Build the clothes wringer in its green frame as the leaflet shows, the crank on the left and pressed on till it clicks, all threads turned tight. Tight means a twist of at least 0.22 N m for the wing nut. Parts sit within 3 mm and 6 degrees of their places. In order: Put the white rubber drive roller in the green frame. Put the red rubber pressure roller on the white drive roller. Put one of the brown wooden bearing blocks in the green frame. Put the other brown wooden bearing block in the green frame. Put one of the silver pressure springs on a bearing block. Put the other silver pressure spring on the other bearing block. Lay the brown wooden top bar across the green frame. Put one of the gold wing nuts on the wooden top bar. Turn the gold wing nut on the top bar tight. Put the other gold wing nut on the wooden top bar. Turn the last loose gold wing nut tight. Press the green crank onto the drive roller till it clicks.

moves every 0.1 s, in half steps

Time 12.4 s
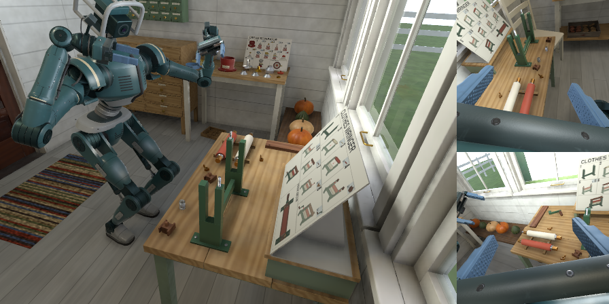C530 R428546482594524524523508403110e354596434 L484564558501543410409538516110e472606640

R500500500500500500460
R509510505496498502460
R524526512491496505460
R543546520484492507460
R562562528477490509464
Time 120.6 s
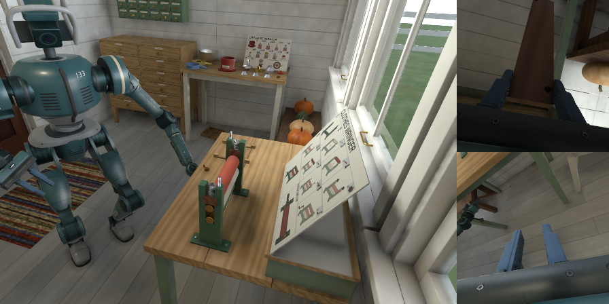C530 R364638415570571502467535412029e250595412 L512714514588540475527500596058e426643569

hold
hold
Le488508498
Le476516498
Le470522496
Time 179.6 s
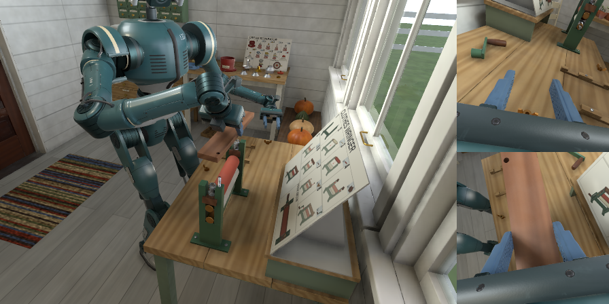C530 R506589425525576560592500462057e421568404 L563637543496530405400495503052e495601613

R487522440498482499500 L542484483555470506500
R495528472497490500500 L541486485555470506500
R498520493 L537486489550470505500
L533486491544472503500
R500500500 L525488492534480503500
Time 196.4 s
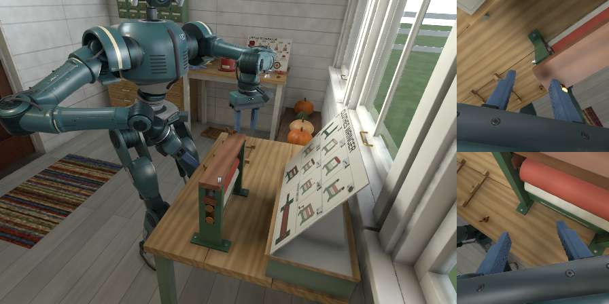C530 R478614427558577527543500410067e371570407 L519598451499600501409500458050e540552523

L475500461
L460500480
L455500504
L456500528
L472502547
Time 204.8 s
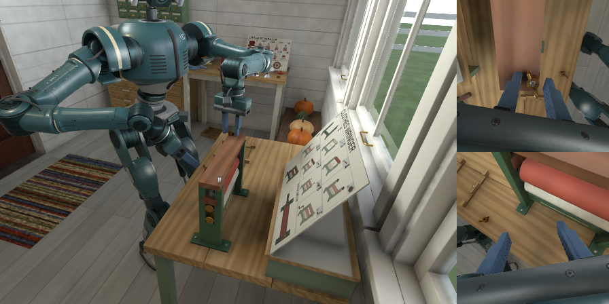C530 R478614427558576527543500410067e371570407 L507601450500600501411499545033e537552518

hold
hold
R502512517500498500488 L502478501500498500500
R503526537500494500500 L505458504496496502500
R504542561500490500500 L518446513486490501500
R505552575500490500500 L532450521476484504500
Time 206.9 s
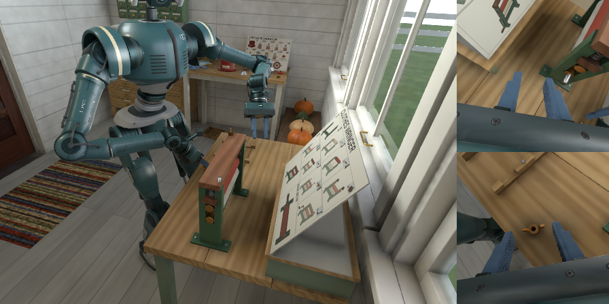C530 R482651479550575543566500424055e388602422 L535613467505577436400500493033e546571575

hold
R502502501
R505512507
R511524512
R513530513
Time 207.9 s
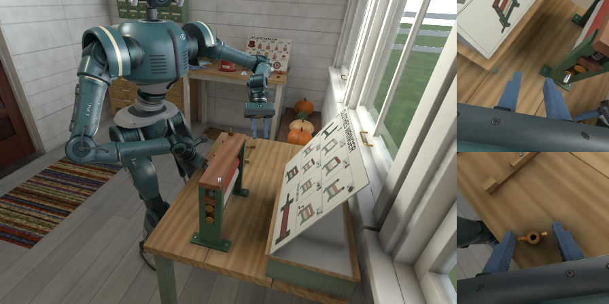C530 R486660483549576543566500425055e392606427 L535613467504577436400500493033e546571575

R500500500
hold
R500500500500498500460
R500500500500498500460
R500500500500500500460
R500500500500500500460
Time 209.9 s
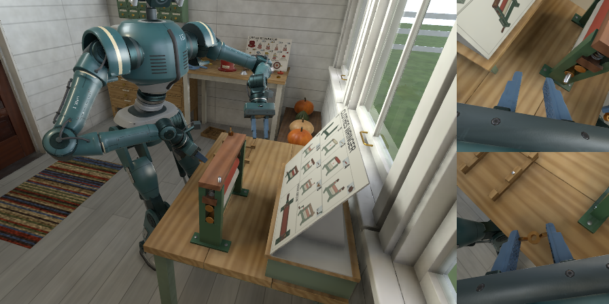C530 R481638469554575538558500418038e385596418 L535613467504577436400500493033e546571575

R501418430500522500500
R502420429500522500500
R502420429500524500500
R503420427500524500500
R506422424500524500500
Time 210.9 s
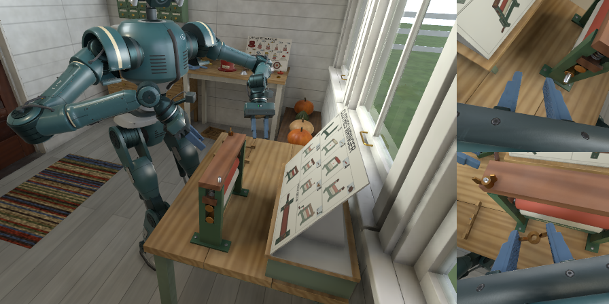C530 R485601429565575511517500401038e378575407 L535613467504577436400500493033e546571575

R529460399500530500500
R533468398500530500500
R536476397498530499500
R539482397498530499500e538498492
R540484395498530499500e543494492
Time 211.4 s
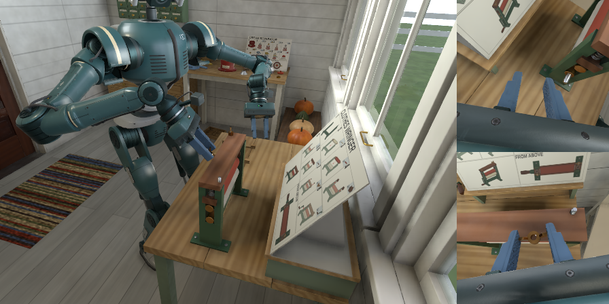C530 R494593399565575492487501401038e386573404 L535613467505577436400500493033e546571575

R539484400500530500500
R533490410500528500500
R521506440498518499500
R511520471498510499500
R505518491
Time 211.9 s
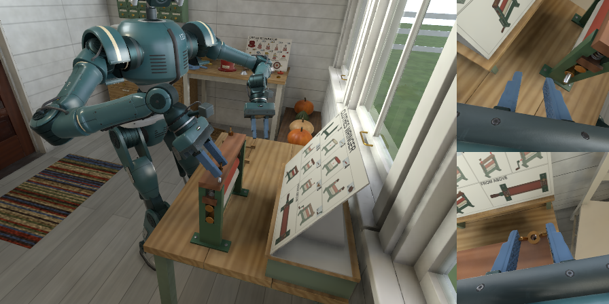C530 R500593382563575481470501405038e394574403 L535613467504577436400500493033e546571575

hold
hold
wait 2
R499506502
R500512503
R502514501498500499500
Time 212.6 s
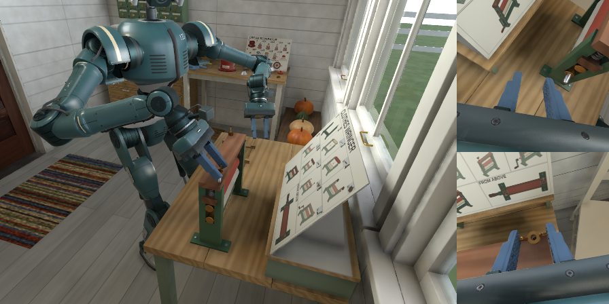C530 R500595383563575481470500405038e394574404 L535613467504577436400500493033e546571575

R502514501
R500512500
R500512500
R500510500
R500510500
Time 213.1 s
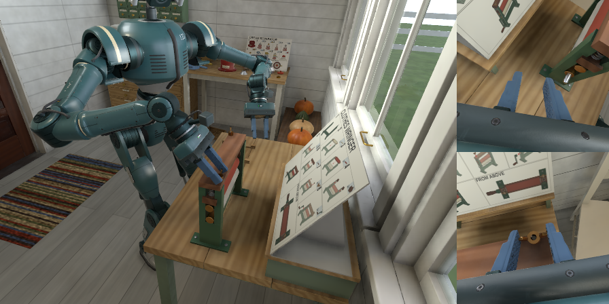C530 R500598383563575480470500405038e394576404 L535613467504577436400500493033e546571575

hold
hold
R500504500500500500511
hold
hold
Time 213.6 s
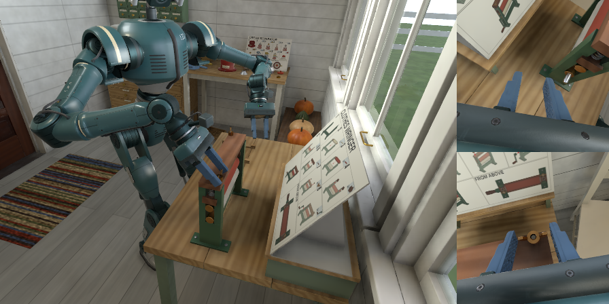C530 R500599383564575480470500405048e393576404 L535613467504577436400500493033e546571575

hold
hold
hold
R500498500498488506500
R500498503494476513500
R499496504489460519500
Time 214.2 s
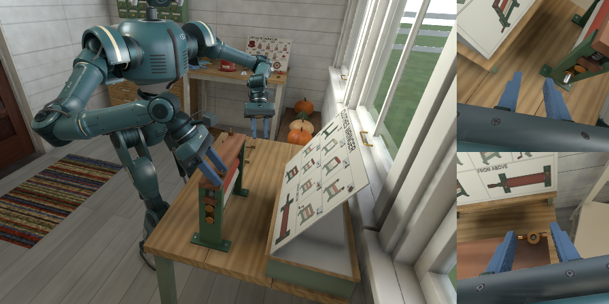C530 R500599383561578485482496402050e395575404 L535613467505577436400500493033e546571575

R498498506487448525500
R496496505485442527500
R496498505484442528500
R495498503484442528500
R493498502486442530500
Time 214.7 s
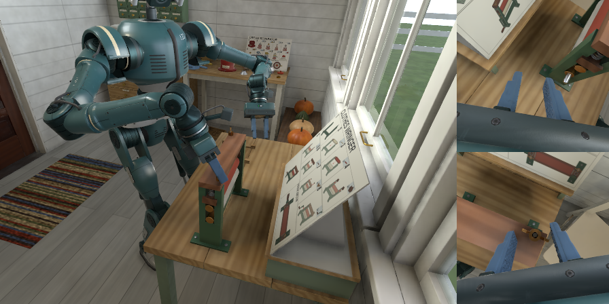C530 R499598384542591502535486408050e405569402 L535613467505577436400500493033e546571575

R493496502486440530500
R494496501484440528500
R494498501484442528500
R494498501484442528500
R493498499484444528500
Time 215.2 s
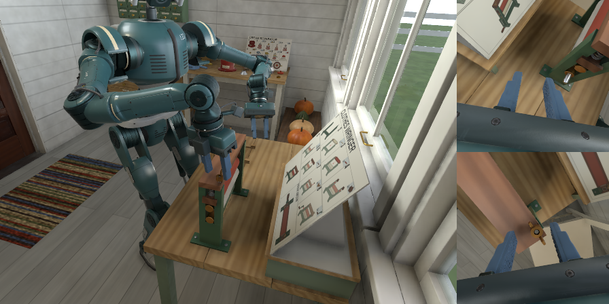C530 R497598385517598505577490437050e418561402 L535613467505577436400500493033e546571575

R494498498485450527500
R496498499489462519500
R498498499493474512500
R498500499496486507500
hold
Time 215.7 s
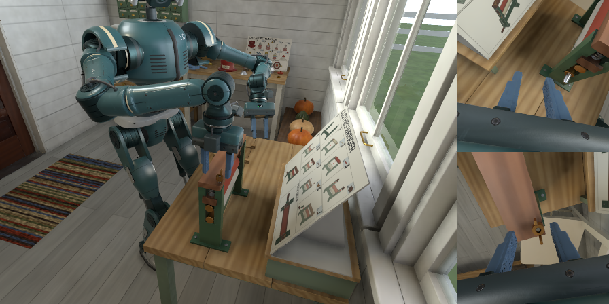C530 R496597384499600500594500465050e426557404 L535613467504577436400500493033e546571575

R500502500500500500500
hold
R497500497
R484502484
R468504473
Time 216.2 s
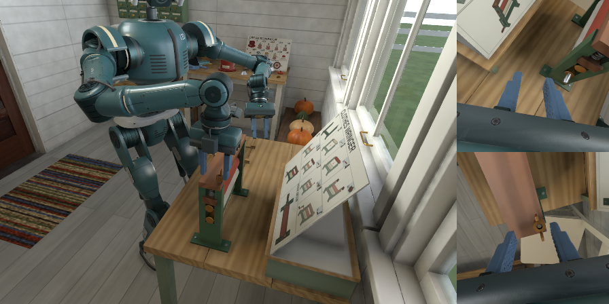C530 R494598382500600500594500465050e425557403 L535613467504577436400500493033e546571575

R458504478
R457502495
R465502520
R475502542
R499500554
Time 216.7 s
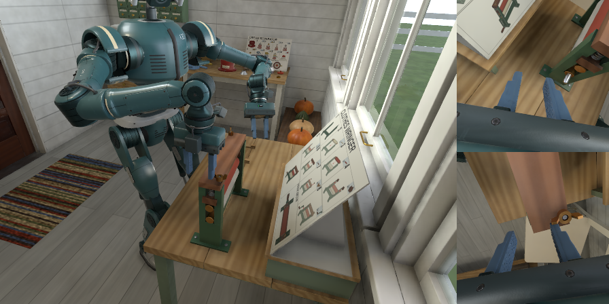C530 R486598386500600500594500465050e415559401 L535613467504577436400500493033e546571575

R522500552e514492502
R539500538 L502500501
R545498514
R541498488
R531498466
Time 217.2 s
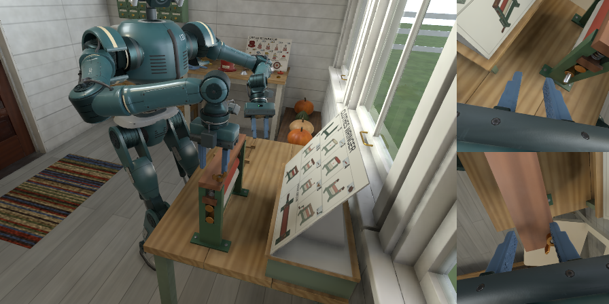C530 R495598390499600500594501465049e422557402 L535613467505577436400500493033e546571575

R511500449 L500500500
R491500445
R469500453498502499500
R456502471
R455502501
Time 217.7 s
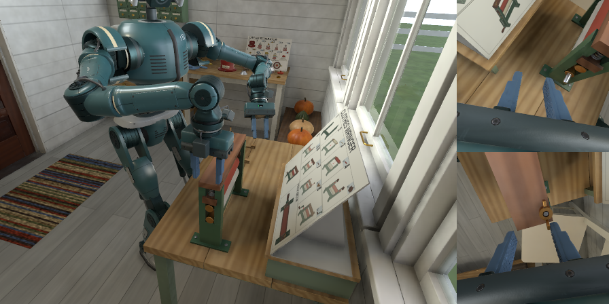C530 R490598380500600500593500464050e420556402 L535613467504577436400500493033e546571575

R464502525
R480502543
R499502554
R523500550
R538500539
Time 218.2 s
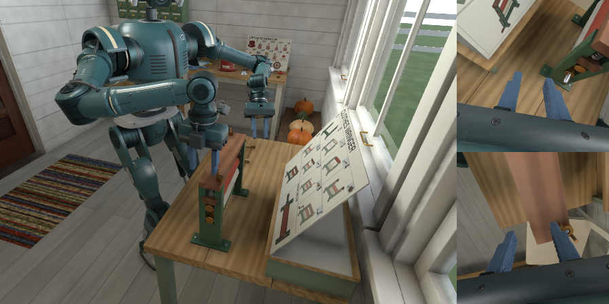C530 R488599390500600500593500464049e415558401 L535613467504577436400500493033e546571575

R545498511
R543498486
R529498465
R511500452
R487500447
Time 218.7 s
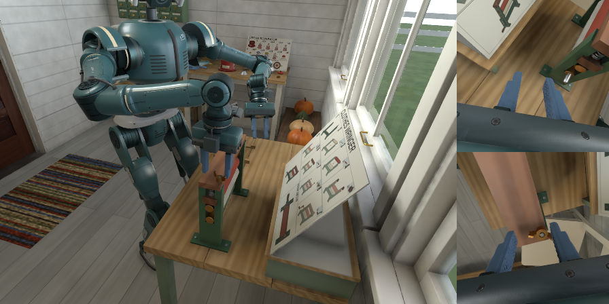C530 R496598385500600500594500465049e424556403 L536613467505577436400500493033e546571576

R467502452
R456502474
R456502503
R465500526
R479502545
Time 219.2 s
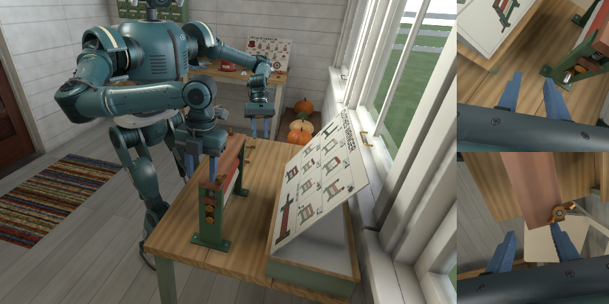C530 R487599383500600499593499464050e415556400 L535613467504577436400500493033e546571575

R502502554
R523500550
R540500536502500501500
R547498513
R541500485
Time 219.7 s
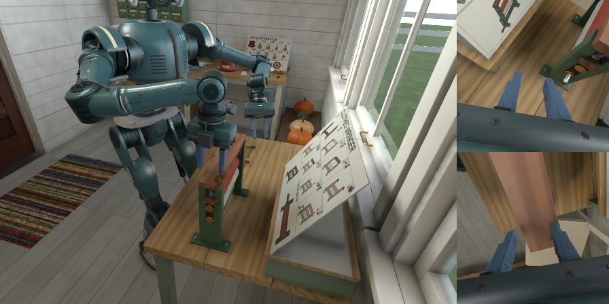C530 R494599391499600500593501463049e420557402 L535613467505577436400500493033e546571575

R529500465
R508500450
R488500446
R467500455498502499500
R456500474
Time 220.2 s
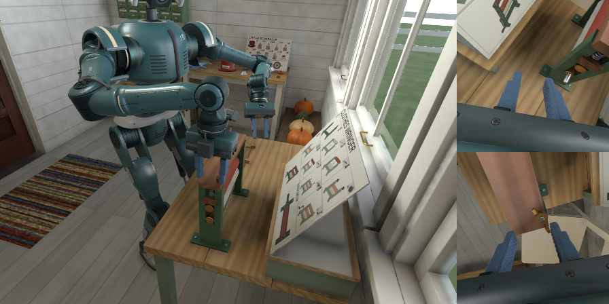C530 R493599381500600500593500464050e422555402 L536613467504577436400500493033e546571576

R455500504
R464502527
R483502546
R502502554
R524500549
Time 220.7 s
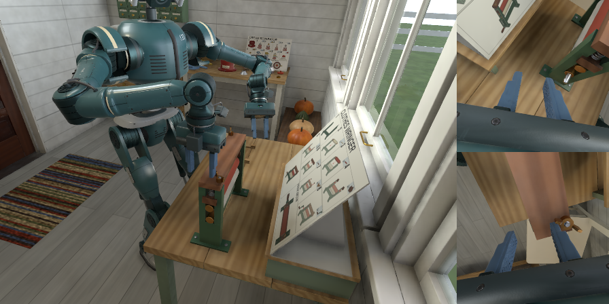C530 R487599389500600499593500463050e414557400 L535613467504577436400500493033e546571575

R539500538
R545500511
R541500485
R525500464
R507500451
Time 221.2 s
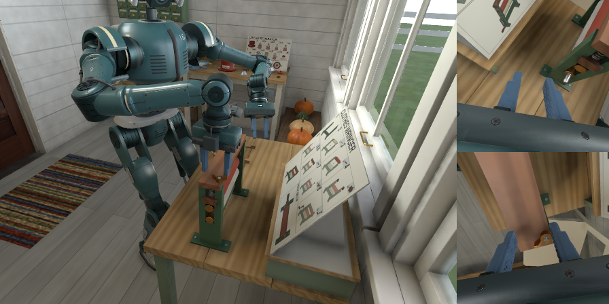C530 R496599387500600500593501463049e424556403 L535613467505577436400500493033e546571575

R486500452
R474500460
R485500477
R507500495
R525504508
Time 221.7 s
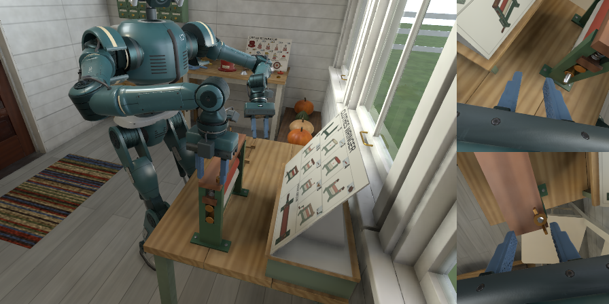C530 R494599381500600500593500463050e423555402 L535613467504577436400500493033e546571575

R528508513
R521510512
R514510509
R506508505
hold
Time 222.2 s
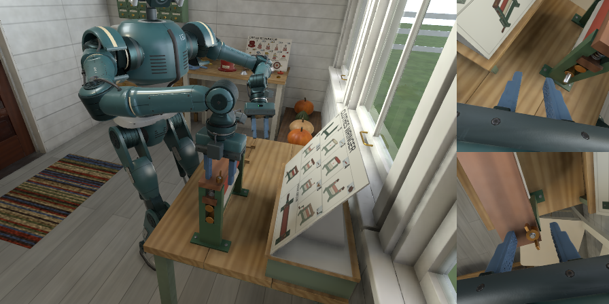C530 R498601383500600500593500463050e427556404 L535613467504577436400500493033e546571575

hold
hold
R500500500500502500460
R500500500500502500460
R500500500500500500460
R500500500500500500460
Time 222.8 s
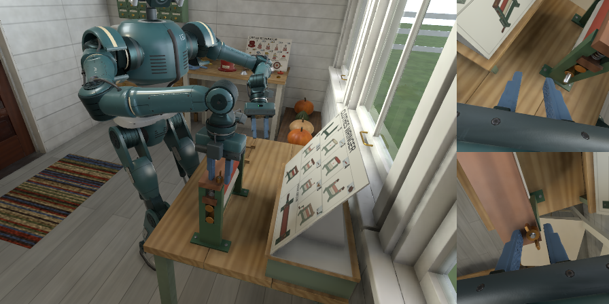C530 R498601383500600500593500463027e427556404 L535613467504577436400500493033e546571575

hold
hold
hold
hold
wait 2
R500500500500518500500
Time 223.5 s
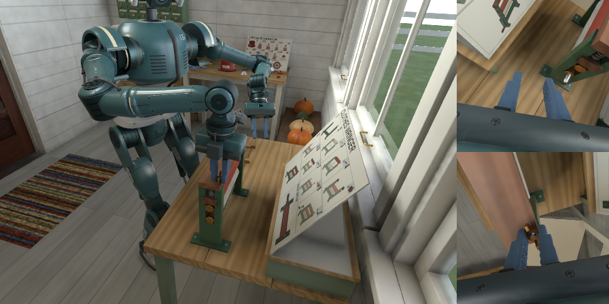C530 R498601383500600500592500461016e427556404 L535613467504577436400500493033e546571575

R500500500500538500500
R500500500500548500500
R500500500500548500500
R500500500500548500500
R500500500500546500500
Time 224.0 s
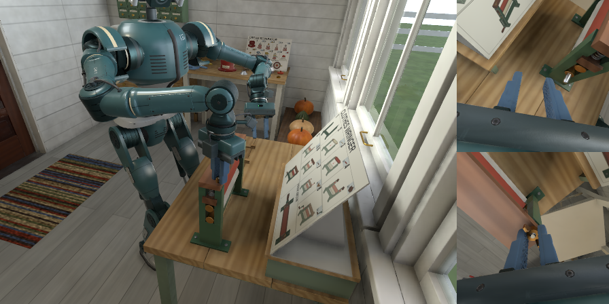C530 R498602383500600500568500427016e427556404 L535613467504577436400500493033e546571575

R500500500500540500500
R500498500500534500500
R500498500500530500500
R500498500500528500500
R500498500498522499500
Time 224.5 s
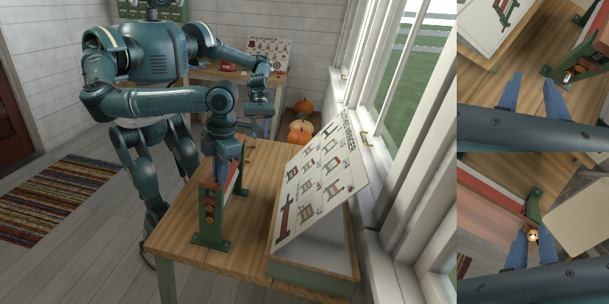C530 R498602383500600500547500412016e427557404 L535613467504577436400500493033e546571575

R500498500498516499500
R500500500500512500500
R500500500500510500500
R500500500500510500500
R500500500500512500500
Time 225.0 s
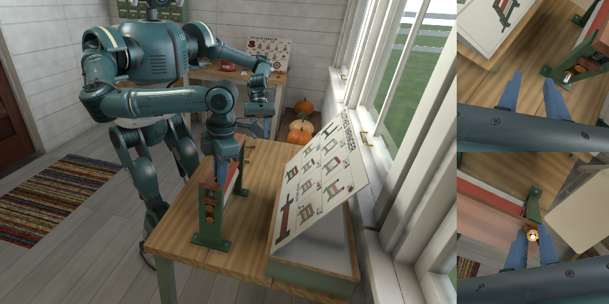C530 R498601383500600500537500407016e427557404 L535613467504577436400500493033e546571575

R500500500500512500500
R500500500500512500500
R500500500500512500500
R500500500500512500500
R500500500500512500500
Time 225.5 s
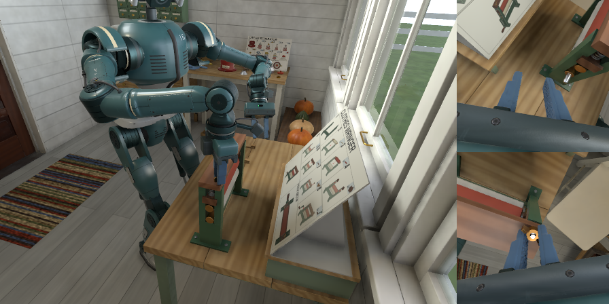C530 R498602383500600500529500404016e427557404 L535613467504577436400500493033e546571575

R500500500500498500500
hold
hold
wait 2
R500500500500500500516
hold
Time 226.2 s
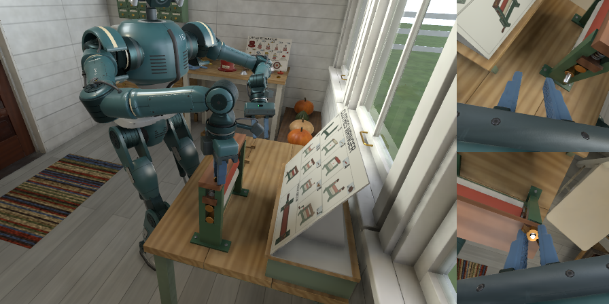C530 R498602383500600500530500405017e427557404 L535613467504577436400500493033e546571575

hold
hold
hold
hold
R500478500 L509506505498490509494
R501456506501502496500 L519512511497478519500
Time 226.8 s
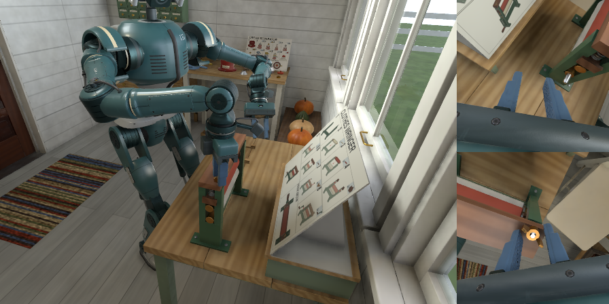C530 R498600383500600500530500405032e427557404 L536613467504577436400498491032e546571576

R508438522502514476500 L530518520496462530500
R512434539505524457500 L538522524494452539500
R514436548508530447500 L542524525493448543500
R516440552508534444500 L544526526493446543500
R516444552508534444500 L544528526493446543500
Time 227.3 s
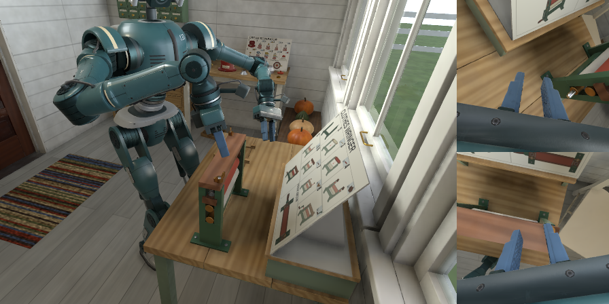C530 R502583393536593499508495400032e412558400 L546619473505576435419465452027e543574583

R514446548508530447500 L544526526493448543500
R511458537506522458500 L545526527493448543500
R508472525505516473500 L544526526493448543500e491502521
R504486511503508484500 L544528526491446545500e492502519
L542528527491446545500
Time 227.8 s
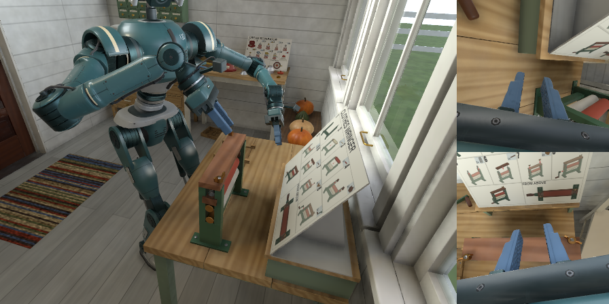C530 R505574401563577492489499401032e402562400 L556625479507574433464440429027e540576589

R500502500 L542526527493448543500
L545526527493448543500
L545526527491448545500
L544526526491448545500
L544526526490448544500
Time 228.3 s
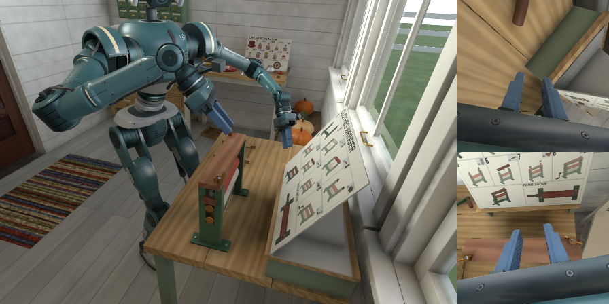C530 R505574401564576492489500401032e402562400 L569633486510573432533434433027e538578592

L544528526490448544500
L544528529491448545500
L542528527491448545500
L544526526490448544500
L544526526490450544500
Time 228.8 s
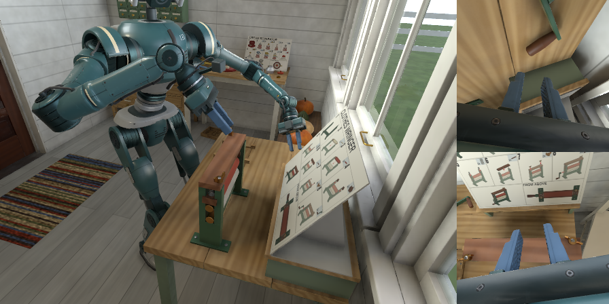C530 R505574401564576492489500401032e402562400 L580639493512572432579451462027e536581593

L544526526491448545500
L542528527491448545500
L541526526490450544500
L538524524489454538500
L530518517491466529500
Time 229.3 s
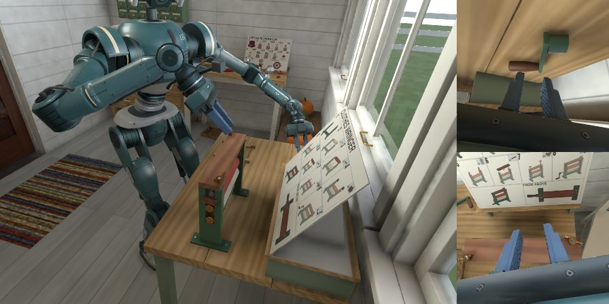C530 R505574401564576492489500401032e402562400 L592647500515572432599490512027e536584590

L521514512496478520500
L511508506500488510500
L503502503
hold
hold
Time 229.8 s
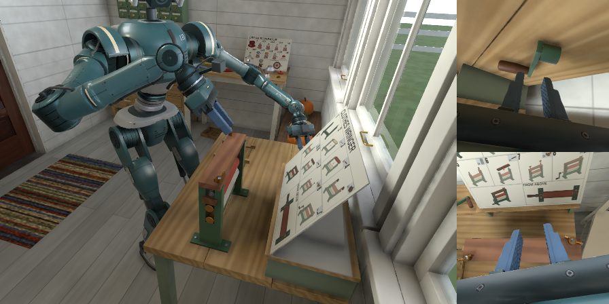C530 R505574401564576492489500401032e402562400 L595649501516572433597500523027e536585589

L501516493500500500500
L503532484
L502540478
L504536480
L504530483
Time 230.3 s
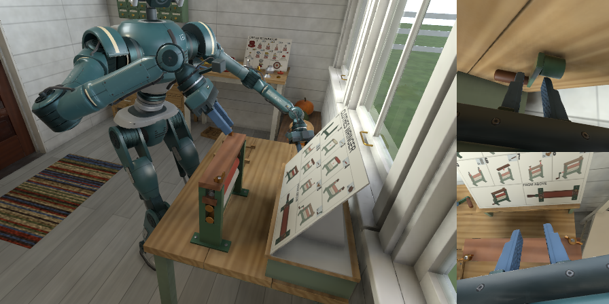C530 R505574401564576492489500401032e402562400 L595656498516572433597500523027e535589582

L503524487
L504514493
hold
L500500500
hold
hold
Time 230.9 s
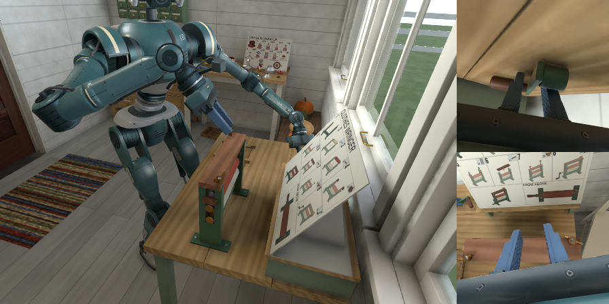C530 R505574401564576492489500401032e402562400 L596659496516572433597500523027e535591579

hold
L500500500500500500474
hold
hold
hold
hold
